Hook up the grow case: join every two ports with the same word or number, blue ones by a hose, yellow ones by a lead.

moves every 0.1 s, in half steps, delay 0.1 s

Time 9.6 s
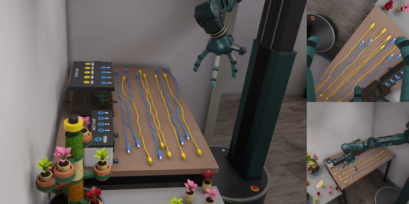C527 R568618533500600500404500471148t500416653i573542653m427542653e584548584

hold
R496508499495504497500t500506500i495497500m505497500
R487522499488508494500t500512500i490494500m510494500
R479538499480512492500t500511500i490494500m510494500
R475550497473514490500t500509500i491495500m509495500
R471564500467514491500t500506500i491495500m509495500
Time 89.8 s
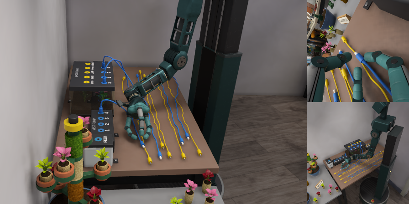C527 R504684525515553417490585552028t500477653i520511652m481511653e539633614

R505520485
R502516491
hold
hold
Rt500505500i498499501m503498501
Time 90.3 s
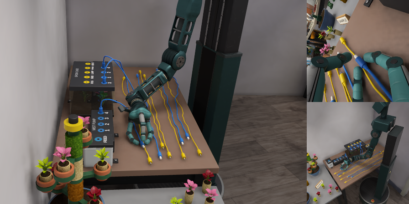C527 R506687521515552416490585552026t500477653i519511652m482510652e537632611

hold
Rt500505500i497498501m503498500
Rt500501500i499500501m501500500
Rt500504498i496498498m505497497
Rt500509496i491495495m511494494
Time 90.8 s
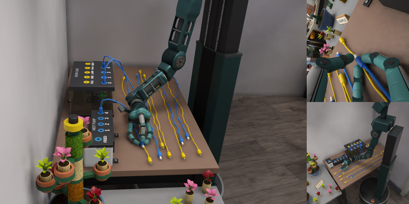C527 R506687521514553416490585552017t500483653i515509652m486508652e537632611

Rt500510495i489493494m513492493
Rt500510495i486492492m515491491
Rt500506497i486492492m515491491
Ri486492492
hold
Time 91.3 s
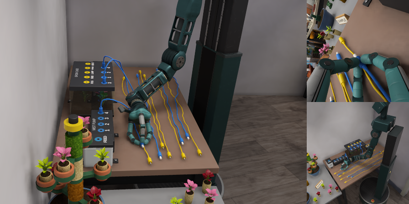C527 R506687521514553416490585552006t500495647i513508651m489507651e537632611

Ri485492492
R502498500
R502492500
R500478502
R497462507502500502500
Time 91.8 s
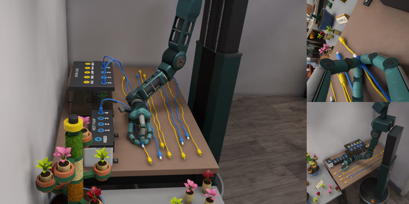C527 R506687521515553417490585552005t500495647i513508651m489507651e538632612

R497442507508498506500
R499418504513496513500
R497402495519494522500
R494392481523494528500
R486394464520496532500
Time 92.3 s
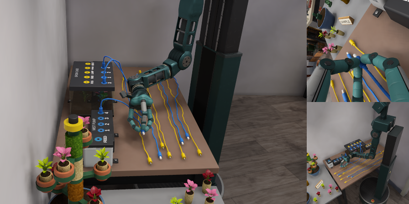C527 R505670522511562422481578559005t500495647i513508651m489507651e545633618

R478408448516498535500
R469438433508500537500
R460470421498502537500
R456500422490500537500
R455522426483500535500
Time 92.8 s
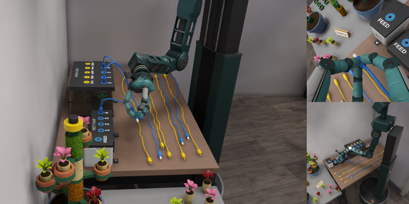C527 R498651508491570429458562567005t500495647i513508651m489507651e539632609

R460534439478498530500
R465538455475496524500
R470538468474494520500
R474536475473494518500
R477530481477494515500
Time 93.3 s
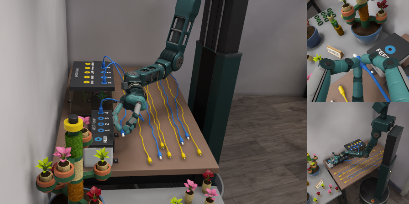C527 R488658493477552417442561554005t500495647i513508651m489507651e532629600

R480522486482496512500
R486514493488498509500
R495506497495498503500
hold
R500498500
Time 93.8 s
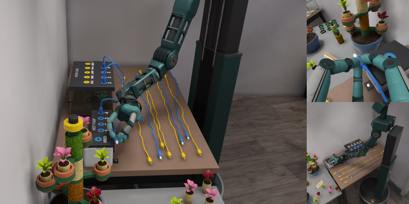C527 R484663489476537410435562543005t500495647i513508651m489507651e526626594

hold
Rt500501500i486492492m515492492
R498502500t500498502i490494495m511494495
R494506501t500496502i492496496m508495496
R492508502t500495503i494497498m507496497
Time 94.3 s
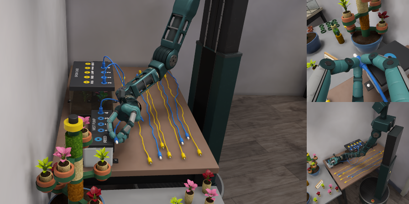C527 R484663489477537410435562543006t500495647i513508651m489507651e526626594

R492508500t500496502i495497498m505497497
R494508499t500497502i496498499m505497498
R492508500498498500500t500498501m504498498
R492508500t500498501i497498499
R490510500m503498499
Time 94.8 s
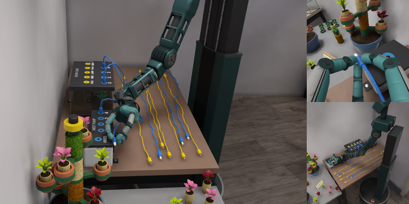C527 R483665489477536410434563542010t500489651i514508652m488507652e523624592

R491510498
R494508499t500499500i497498498m502499499
hold
Ri498499499
Rm501499499
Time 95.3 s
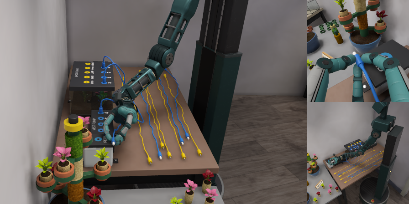C527 R481666489478536409434563541012t500486651i515508652m489506652e521623591

hold
hold
R506496501
R511490502502500500500t500508496i490493495m509494495
R511478504507502494500t500517491i479487486m521487486
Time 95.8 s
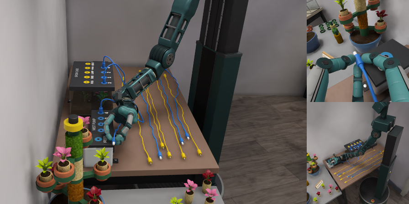C527 R482666489477537410434563542012t500487651i515508652m489507651e522623591

R504470507514504489500t500525484i469481475m530482474
R499466513521506485500i469481474m530482474
R494466518527508482500i469481475m529482475
R489468523528512479500i469481474
R485470526528514477500i469481474
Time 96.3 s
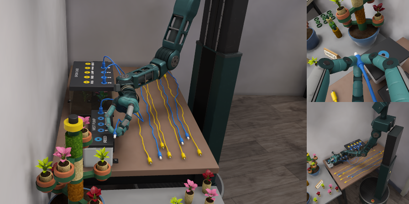C527 R483659492479551417442562553007t500490650i513508651m491505650e528627597

R484472530527514475500i469481474
R483474535527516475500
R482478539528518477500
R481482541530518477500
R479486544530518477500
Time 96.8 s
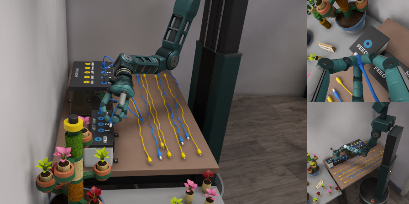C527 R478652502481576438465554576007t500490650i513508651m491505650e528628599

R479492546528518477500
R478496548528520479500
R478500550529520481500
R479506552529522481500
R479508552529522481500
